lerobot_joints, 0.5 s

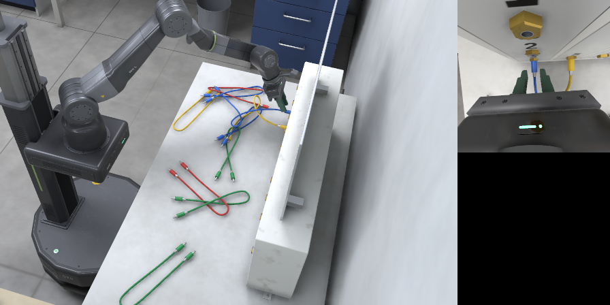R joints -36 57 59 -22 43 47, 720 332 896, 45 1 -89, 3 -100 0, 26. Torso joints 430. Base. Camera 805 -1040 2190, -13 64 -76, 96 27 6
{"j1.pos": -35.8, "j2.pos": 57.5, "j3.pos": 59.5, "j4.pos": -21.9, "j5.pos": 42.6, "j6.pos": 47.5, "grip.pos": 23, "t1.pos": 430.1, "forward.pos": 0.0, "left.pos": 0.0, "turn_left.pos": 0.0}

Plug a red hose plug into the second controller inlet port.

{"j1.pos": -38.4, "j2.pos": 47.8, "j3.pos": 66.3, "j4.pos": -1.7, "j5.pos": 45.9, "j6.pos": 3.8, "grip.pos": 23, "t1.pos": 430.0, "forward.pos": 0.3, "left.pos": 0.1, "turn_left.pos": 0.0}
